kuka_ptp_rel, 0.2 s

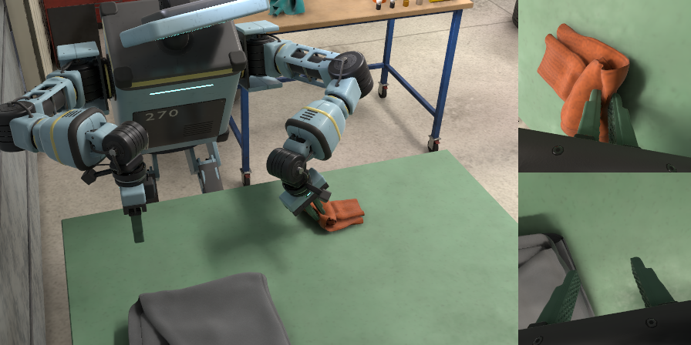R joints 133 33 -89 83 95 -95 -36, 598 -194 164, 9 -1 -100, -99 6 -9, 61. L joints 135 30 -118 93 93 -96 74, 524 259 34, -11 46 -88, 22 -85 -48, 10. Torso joints 350. Base. Camera 1702 -267 1091, -77 24 -59, 30 95 0

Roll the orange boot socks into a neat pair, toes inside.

L: PTP_REL {A1 -0.64, A2 -1.56, A3 1.03, A4 -0.73, A5 1.68, A6 -0.82, A7 3.34}
L: GRIP(6.8)
